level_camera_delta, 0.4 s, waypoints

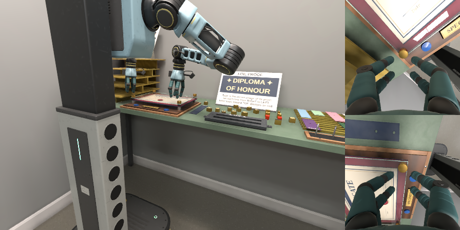R 22 174 967, -8 100 3, -39 -1 -92, 33, tips 19 -25 131, 19 25 131, -19 24 131, -19 -25 132. L -261 174 1105, -8 100 -3, 35 0 -94, 33, tips 18 25 131, 19 -25 131, -19 -25 131, -19 24 131. Base. Camera 1074, 0 29 96, 100 -2 0

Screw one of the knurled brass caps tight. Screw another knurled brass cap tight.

R528497549500458500500t500499500m500501500r500500500 L563499475502458501499t500500500i500500500m500500500r500500500 B500500500
